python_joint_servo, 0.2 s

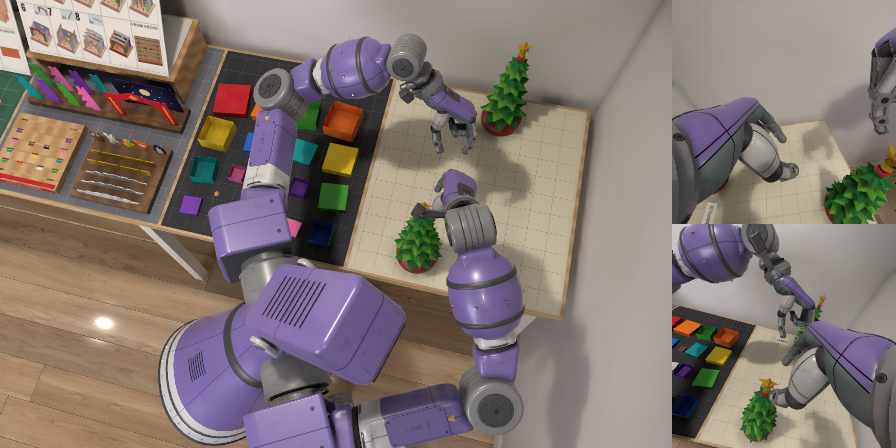R joints 122 8 -59 95 89 -80 42, 413 165 356, -28 21 -94, 60 80 0, 25, tips 15 19 124, 15 75 125, 6 43 71, -10 40 64. L joints 112 75 -58 97 111 -75 14, 496 286 310, -15 -43 -89, -94 33 0, 22, tips 15 -22 125, 15 -73 125, 6 -44 74, -10 -40 66. Torso joints 391. Base. Camera 191 -259 1437, 2 37 -93, 96 -25 -8
right.servo_j([2.136, 0.147, -1.032, 1.660, 1.553, -1.395, 0.730])
right.gripper.move(0.025)
right.move_thumb(0.015, 0.019, 0.124)
right.move_index(0.015, 0.075, 0.125)
right.move_middle(0.006, 0.043, 0.071)
right.move_ring(-0.010, 0.040, 0.064)
left.servo_j([1.959, 1.307, -1.010, 1.699, 1.944, -1.311, 0.247])
left.gripper.move(0.022)
left.move_thumb(0.015, -0.022, 0.125)
left.move_index(0.015, -0.073, 0.125)
left.move_middle(0.006, -0.044, 0.074)
left.move_ring(-0.010, -0.040, 0.066)
torso.move(0.391)
base.move(0.000, 0.000, 0.000)

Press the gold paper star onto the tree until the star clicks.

right.servo_j([2.132, 0.214, -0.990, 1.629, 1.603, -1.435, 0.639])
right.gripper.move(0.023)
right.move_thumb(0.015, 0.021, 0.124)
right.move_index(0.015, 0.073, 0.126)
right.move_middle(0.006, 0.044, 0.074)
right.move_ring(-0.010, 0.041, 0.066)
